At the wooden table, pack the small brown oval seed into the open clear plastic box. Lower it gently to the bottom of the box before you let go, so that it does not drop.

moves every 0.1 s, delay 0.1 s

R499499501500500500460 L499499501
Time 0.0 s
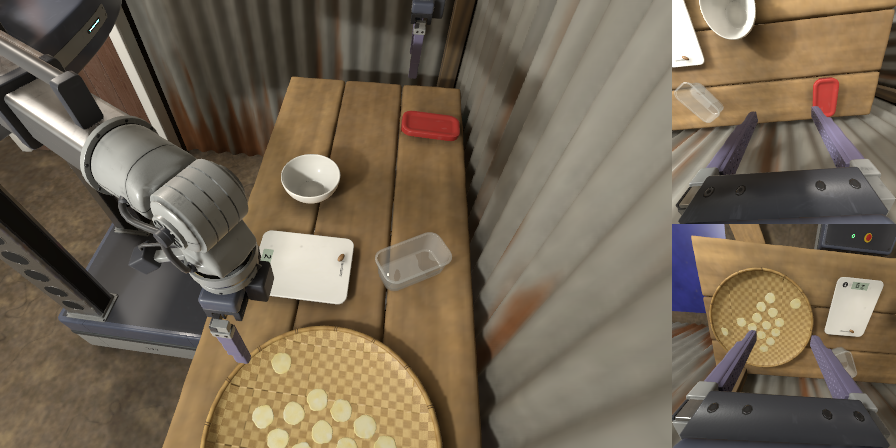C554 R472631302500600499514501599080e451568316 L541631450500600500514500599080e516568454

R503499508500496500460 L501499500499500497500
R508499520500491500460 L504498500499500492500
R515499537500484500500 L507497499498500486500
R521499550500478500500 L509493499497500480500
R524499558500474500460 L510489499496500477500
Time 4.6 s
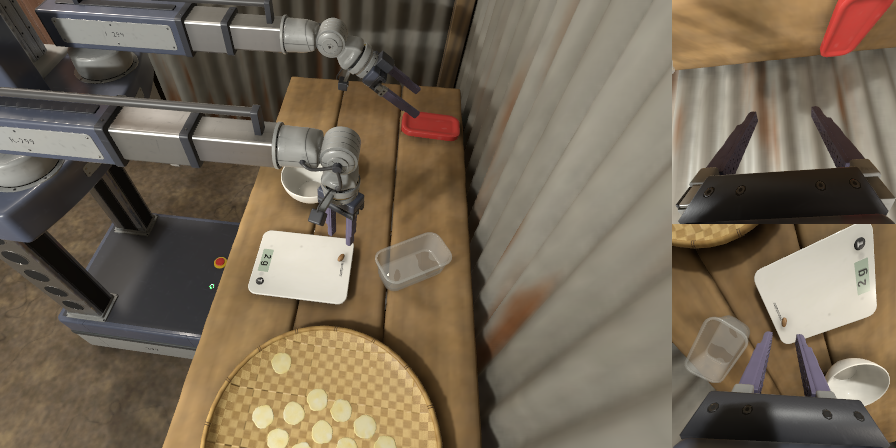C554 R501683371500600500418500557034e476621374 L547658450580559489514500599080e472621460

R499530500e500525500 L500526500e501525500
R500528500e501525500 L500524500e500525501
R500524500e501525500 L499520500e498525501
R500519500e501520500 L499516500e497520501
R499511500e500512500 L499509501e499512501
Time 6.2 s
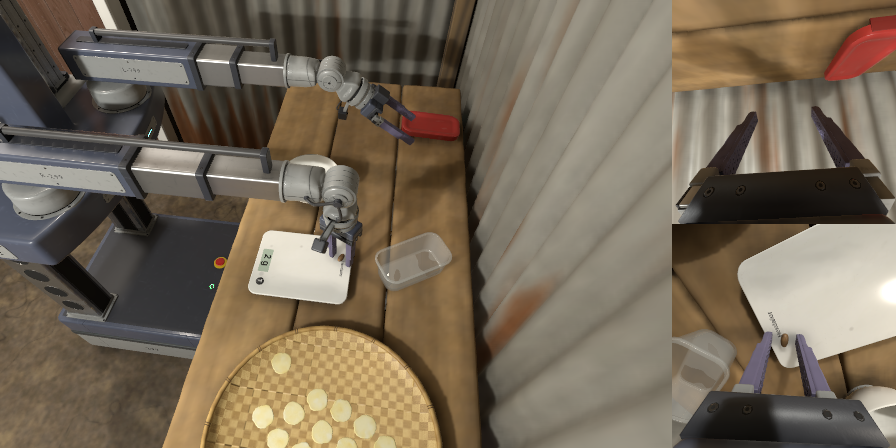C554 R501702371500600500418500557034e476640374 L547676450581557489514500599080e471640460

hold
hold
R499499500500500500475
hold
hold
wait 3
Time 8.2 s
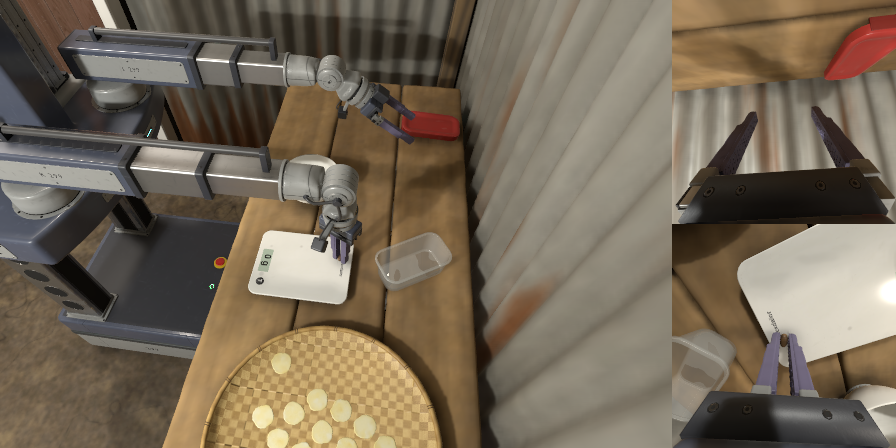C554 R501700371500600500418500557011e476637374 L547674450581557489514500599080e471637460

R500470500e501475500 L500470500e498475500
R499470500e500475500 L499470500e498475500
R499473500e500475500 L499474500e500475500
R499481500e500482500 L499482500e501482500
R500491500
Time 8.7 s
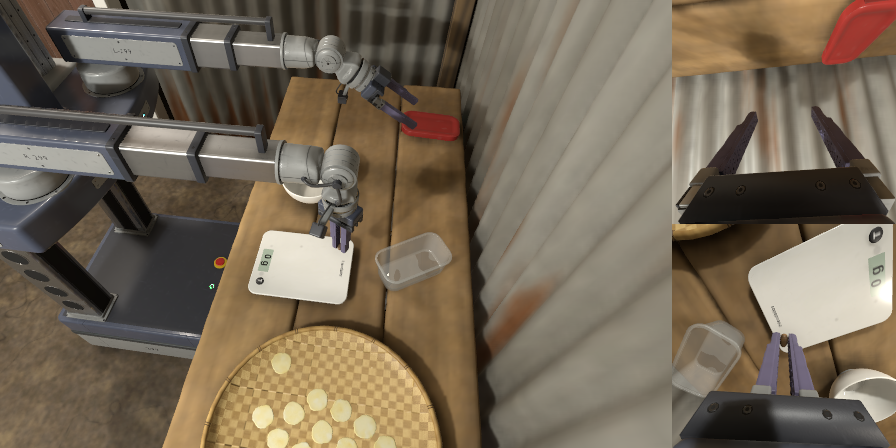C554 R501687371500600500418500557011e476625374 L547661450581557489514500599080e471625460

hold
L500500500
hold
hold
R513499498
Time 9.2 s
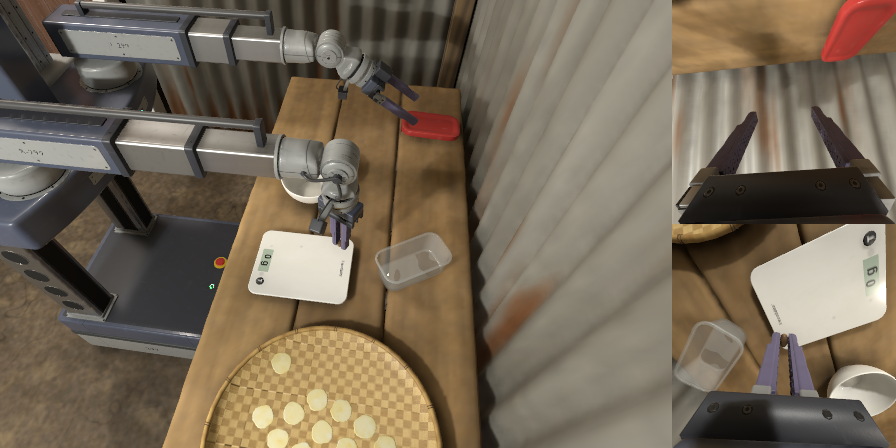C554 R501687371500600500418500557011e476624374 L547661450581557489514500599080e471624460

R529499496
R549499494
R560499492
R567499491
R565499491
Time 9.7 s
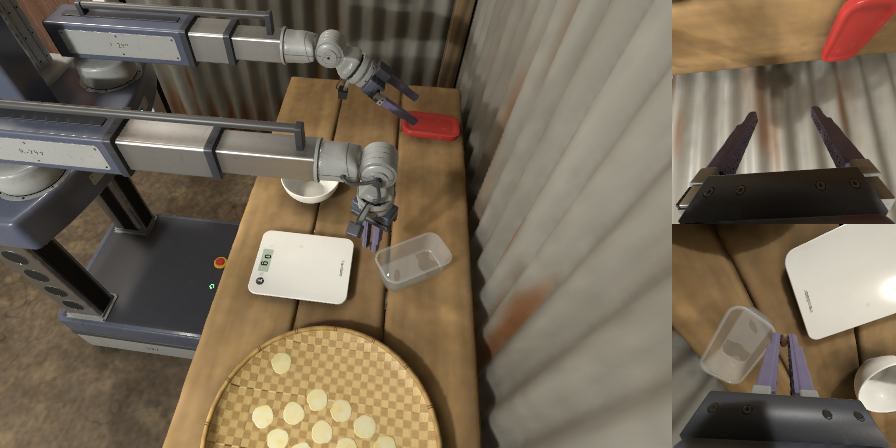C554 R524687368500600500418500557011e499624371 L547661450581557489514500599080e471624460

R553499493
R538499495
R519499498
hold
hold
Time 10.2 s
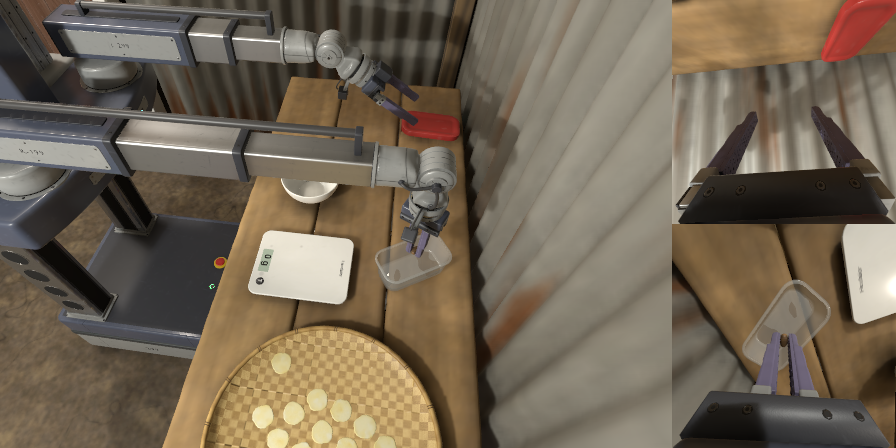C554 R540687366500600500418500557011e515624369 L547661450581557489514500599080e471624460

R499499500
hold
R500501500 L499501500
R500507500e501509500 L499507500e500509500
R499516500e501517500 L499516500e500517500
R499525500e500523500 L500524500e502523500
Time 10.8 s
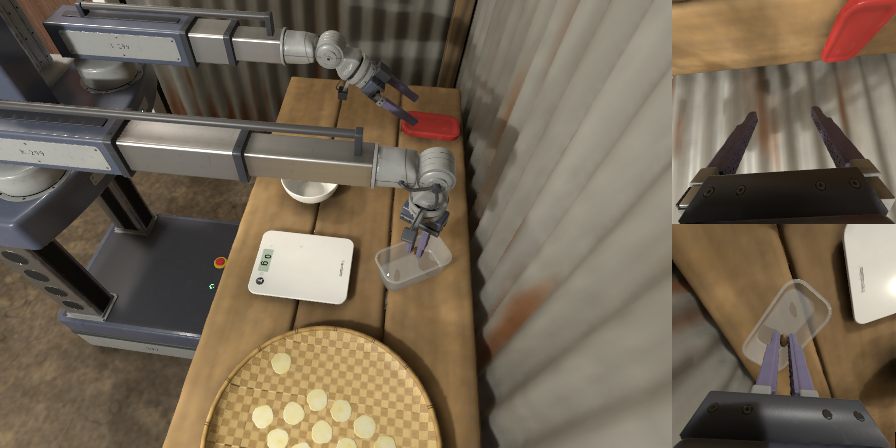C554 R540690366500600500418500557011e515627369 L547664450581557489514500599080e471627460

R499529500e501525500 L500529500e503525500
R500529500e501525500 L500529500e503525500
R500527500e501525500 L499525500e500525500
R499522500e501523500 L499519500e498523501
R499512500
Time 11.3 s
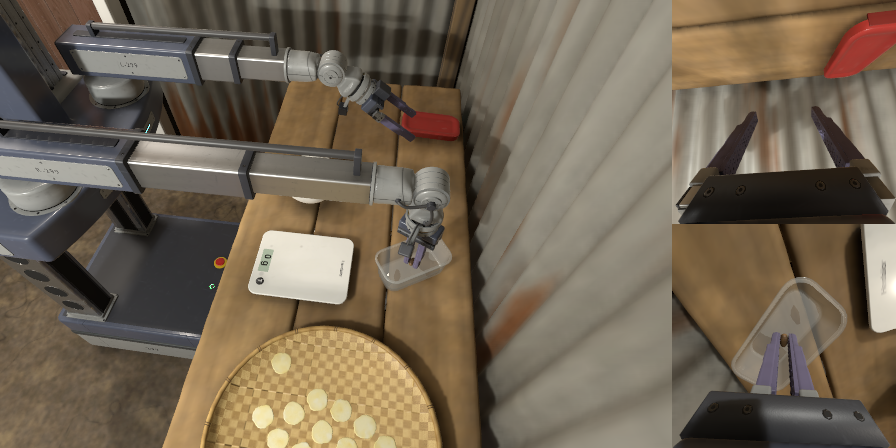C554 R541702366500600500418500557011e515640369 L547675450581558489514500599080e471640460

hold
hold
hold
hold
hold
R500502500e501504500 L499502500e500504500
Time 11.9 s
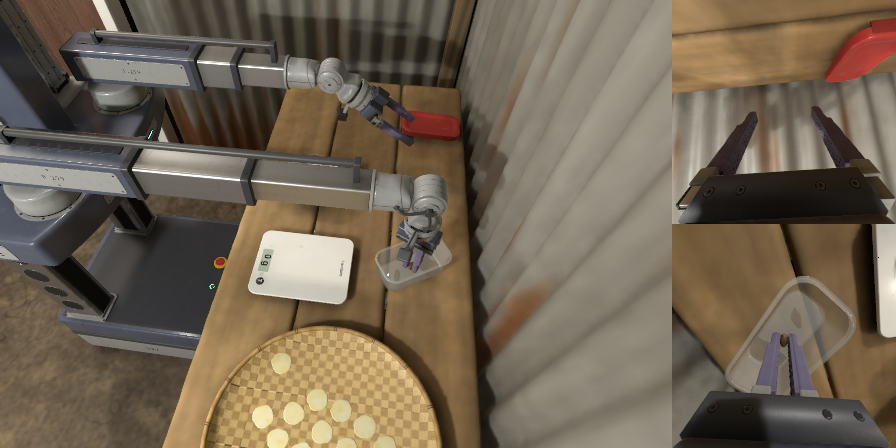C554 R540704366500600500418500557011e515641369 L547677450581557489514500599080e471641460

R500506500e501508500 L499506500e500508500
R499508500e501509500 L500507500e500509500
R499504500 L500504500
hold
hold
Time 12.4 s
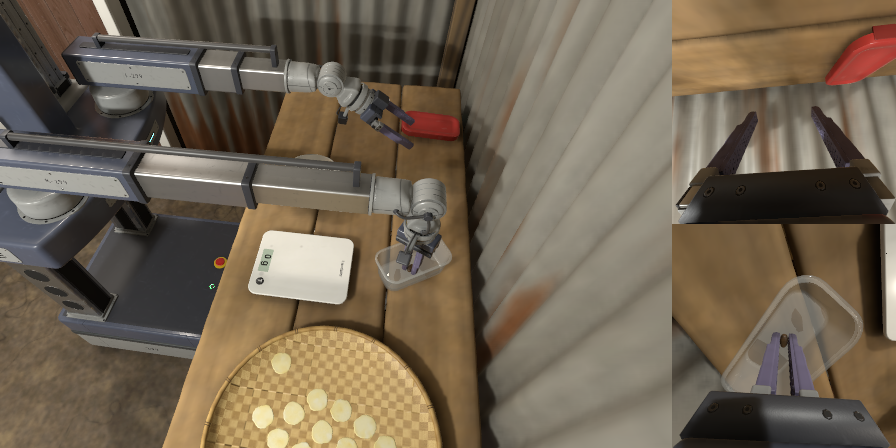C554 R540706366500600500418500557011e515643369 L547679450581557489514500599080e471643460

R499498500500500500515
hold
hold
hold
hold
hold
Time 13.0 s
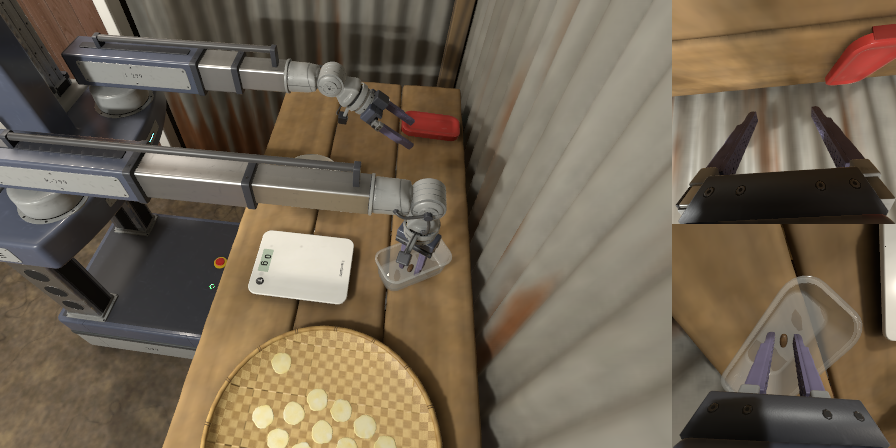C554 R540706366500600500418500557026e515643369 L547679450581557489514500599080e471643460

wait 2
L499497500
R500493501e501494501 L499493500e500494501
R500485501e501487501 L499485500e500487501
R500477500e501479500 L500477500e500479501
R499470500e501476500 L499470500e498476501
R499467500e501475500 L499467500e497475501
R499467500e501475500 L499468500e497475501
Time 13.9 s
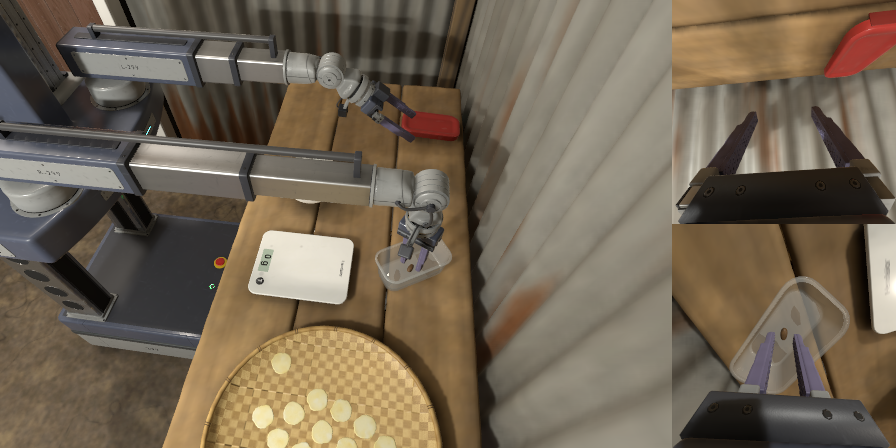C554 R540698366500600500418500557026e515634369 L547671450582557489514500599080e471634460

R500468500e501475500 L500470500e499475501
R500468500e501475500 L500471500e500475501
R499468500e501476500 L499472500e500476501
R499472500e500476500 L499475501e501476500
R499479500e501480500 L499482500e502480500
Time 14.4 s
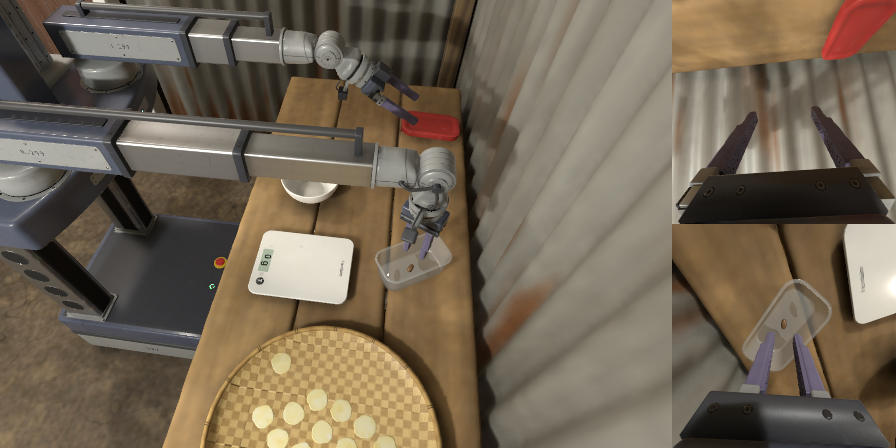C554 R540685366500600500418500557026e515621369 L547658450582556489514500599080e471621460

hold
hold
hold
hold
hold
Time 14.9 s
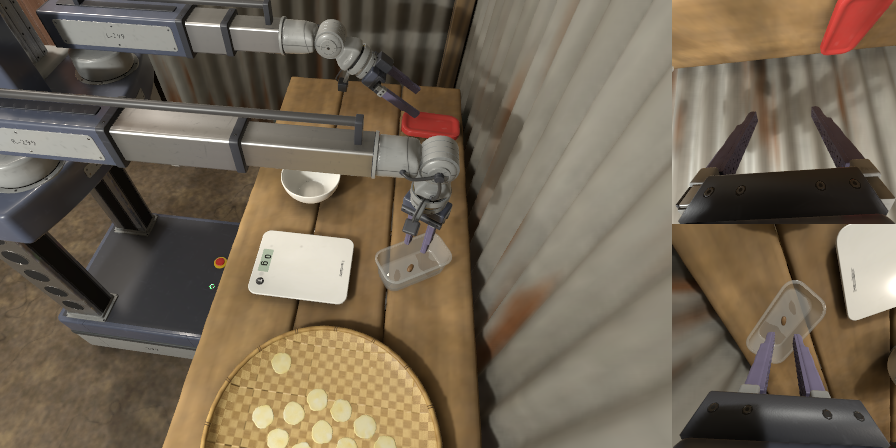C554 R540682366500600500418500557026e515619369 L547655450581557489514500599080e471619460

hold
hold
hold
hold
hold
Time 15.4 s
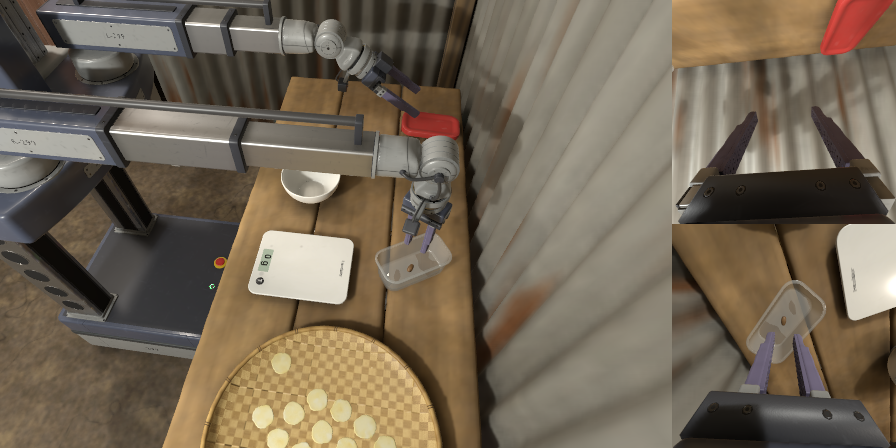C554 R540682366500600500418500557026e515619369 L547655450581557489514500599080e471619460

hold
hold
hold
hold
hold
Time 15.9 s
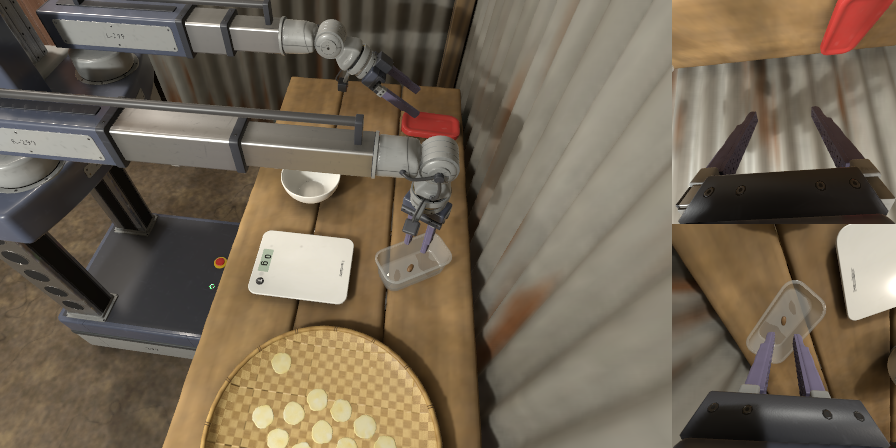C554 R540682366500600500418500557026e515619369 L547655450581557489514500599080e471619460

done
